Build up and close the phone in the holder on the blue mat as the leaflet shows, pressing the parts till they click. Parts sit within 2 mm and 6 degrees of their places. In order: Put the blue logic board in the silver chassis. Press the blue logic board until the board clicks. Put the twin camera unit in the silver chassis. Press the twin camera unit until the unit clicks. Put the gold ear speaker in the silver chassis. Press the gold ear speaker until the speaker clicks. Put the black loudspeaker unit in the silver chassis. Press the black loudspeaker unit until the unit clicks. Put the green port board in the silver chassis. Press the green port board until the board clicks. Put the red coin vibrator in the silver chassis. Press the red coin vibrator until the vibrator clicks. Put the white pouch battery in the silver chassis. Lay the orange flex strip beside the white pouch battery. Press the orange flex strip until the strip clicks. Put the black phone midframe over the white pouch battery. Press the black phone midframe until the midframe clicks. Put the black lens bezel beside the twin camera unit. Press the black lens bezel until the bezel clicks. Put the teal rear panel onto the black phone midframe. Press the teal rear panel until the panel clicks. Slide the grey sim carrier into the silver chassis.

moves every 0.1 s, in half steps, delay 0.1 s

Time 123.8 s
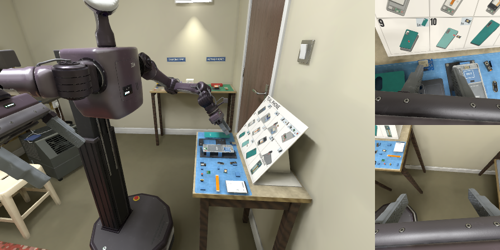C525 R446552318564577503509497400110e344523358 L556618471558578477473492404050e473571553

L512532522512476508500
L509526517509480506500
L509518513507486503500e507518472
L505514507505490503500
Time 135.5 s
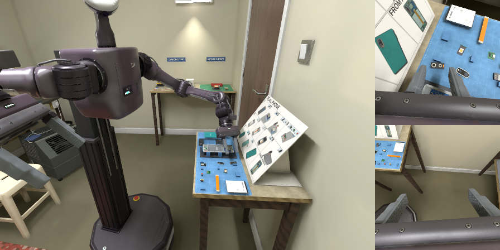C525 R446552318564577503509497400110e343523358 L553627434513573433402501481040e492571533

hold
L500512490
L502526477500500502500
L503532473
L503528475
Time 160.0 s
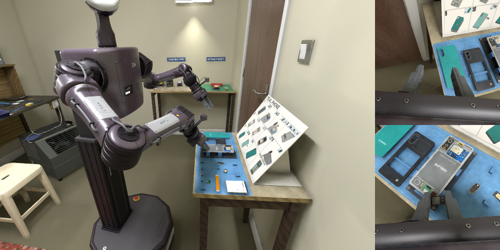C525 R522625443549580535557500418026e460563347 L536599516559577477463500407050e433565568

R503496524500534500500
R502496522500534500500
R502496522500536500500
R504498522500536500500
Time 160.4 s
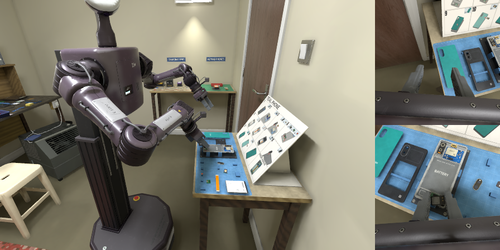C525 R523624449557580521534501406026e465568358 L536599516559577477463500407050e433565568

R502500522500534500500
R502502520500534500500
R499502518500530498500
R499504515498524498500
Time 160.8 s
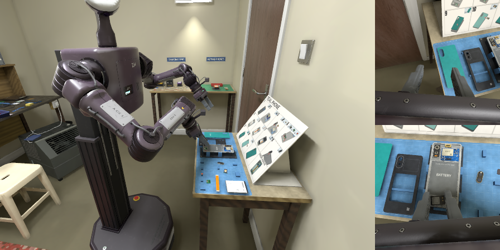C525 R524624454560580505507501400026e466577374 L536599516559577477463500407050e433565568

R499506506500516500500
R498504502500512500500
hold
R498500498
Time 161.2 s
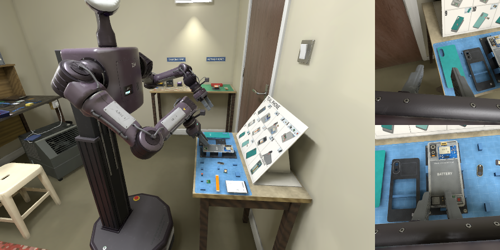C525 R524625456560580496493500400026e464582383 L536599516559577477463500407050e433565568

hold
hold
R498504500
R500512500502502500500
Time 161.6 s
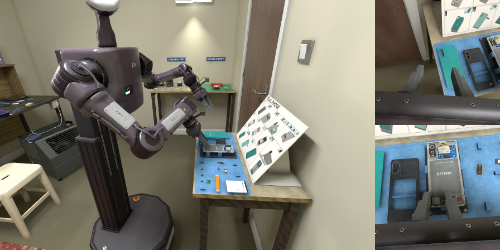C525 R524626456560580496493500400026e464582383 L536599516560577477463500407050e433565568

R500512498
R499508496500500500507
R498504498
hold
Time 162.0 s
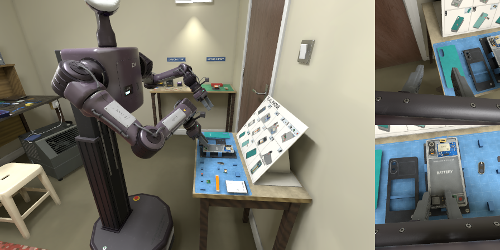C525 R525628456560580495492500400026e465580382 L536599516559577477463500407050e433565568

hold
hold
hold
hold
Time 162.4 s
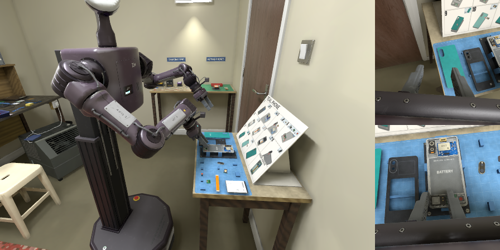C525 R525629456560580496492500400033e465580382 L536599516559577477463500407050e433565568

hold
R498490498
R498484498500500500468
hold
R498496498
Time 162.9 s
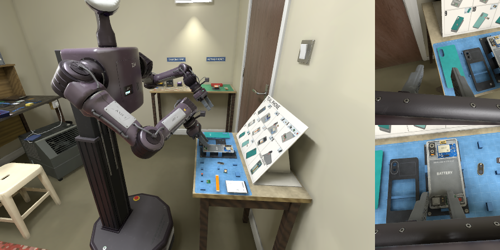C525 R525627456560580496492501400033e465581383 L536599516559577477463500407050e433565568

hold
hold
hold
hold
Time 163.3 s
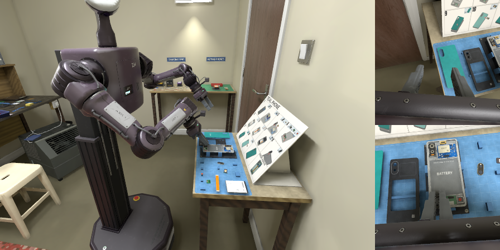C525 R525627456560580495492500400000e464581383 L536599516559577477463500407050e433565568

hold
R498500498
R496510499
R494520499
R494520499
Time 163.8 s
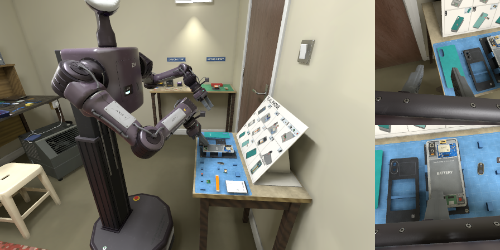C525 R525628456560580495492500400000e465581382 L536599516560577477463500407050e433565568

R492524500 L498498498
hold
hold
hold
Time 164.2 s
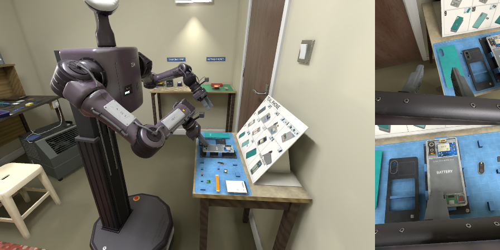C525 R524628456562578495492501400000e466579381 L535598516560577477463500407050e433565568

R498504498
R501488496
R502478491500494502500
R499476484502488500525
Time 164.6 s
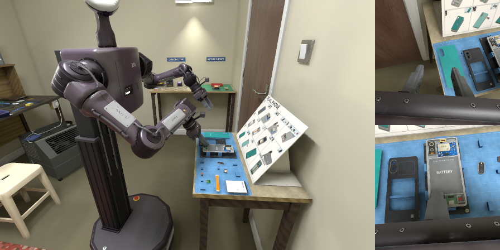C525 R525628456560580495492500400000e465580382 L536599516559577477463500407050e433565568

R495482474502480500500
R496488468500472500500
R497490462500466500500
R496492460500464500500
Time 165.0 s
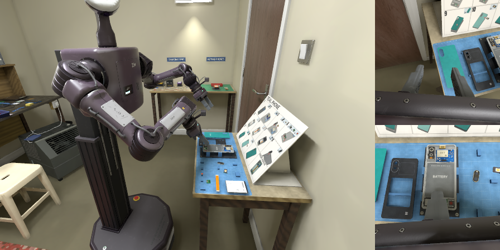C525 R525624451561579505507501400000e466575371 L536598516560577477463501407050e433565568

R496494460500464500500e484456416
R496496460502464500500e473462422
R496496458502462500500e470462428
R496498458500462500500e468468437
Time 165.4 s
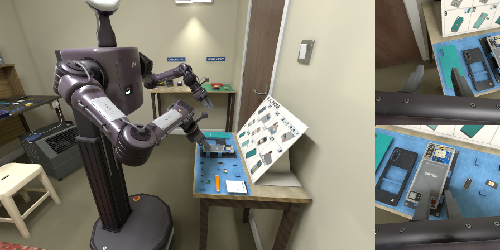C525 R525623442557579521534501406025e463565352 L536598516559577477463500407050e433565568

R496498460500462500500
R494500458500464500500
R494500458500464500500
R494500458502462500500
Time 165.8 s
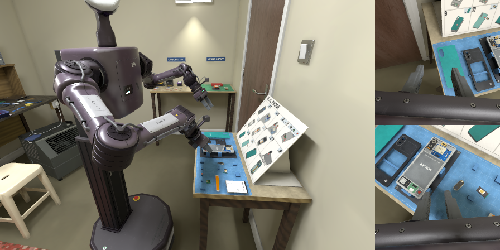C525 R524623433549579536559501419025e456558340 L536598516559577477463500407050e433565568

R496500458502462500500
R496502458500464498500
R494502458500464498500
R494502458500464500500
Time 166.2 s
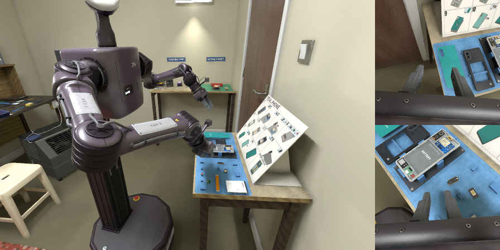C525 R523623424537579549579500439025e450554334 L536598516559577477463500407050e433565568

R496504458500464500500
R496506458500462500500
R494506458500464500500
R494506460500466500500
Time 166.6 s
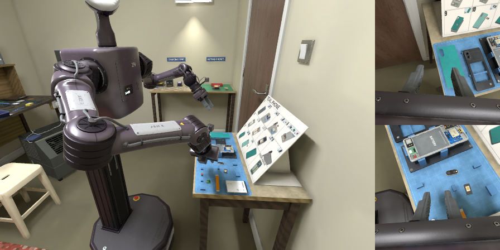C525 R523624415522579558593500464025e449550332 L536598516560577477463500407050e433565568

R496508466500470500500
R495510474500474500500
R497508484500482500500
R497508493500488500500
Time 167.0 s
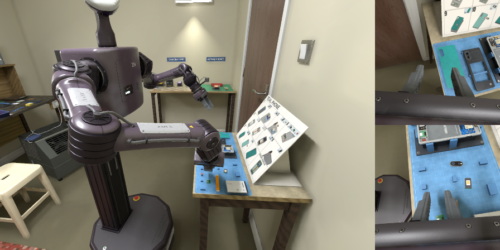C525 R522626408508578561599500486025e452547333 L536598516560577477463500407050e432565568

R498504498
R498502498500498500500
hold
hold
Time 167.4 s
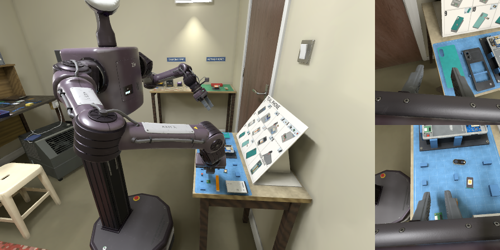C525 R522627407505578562600500492025e454547334 L536598516560577477463500407050e432565568

R498492498500504500500
R496486499500510500500
R495486497500518500500
R495490495500524500503
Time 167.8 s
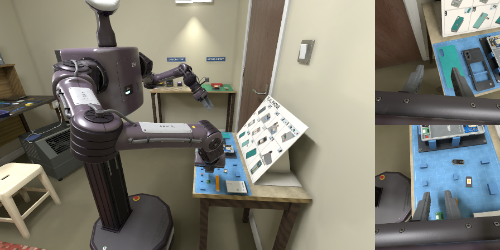C525 R522626407508579561599500487025e452547333 L536598516559577477463500407050e432565568

R493492493500530500500
R491492494500534498500
R490492492500534498500
R490494492502534500500
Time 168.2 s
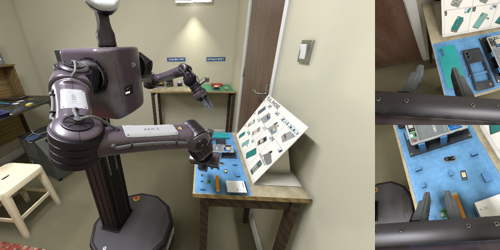C525 R520624406522579557593500464026e445548328 L536598516559577477463500407050e432565568

R490496492502536500500
R490496492500536500500
R490496492500534500500
R490498490500534500500
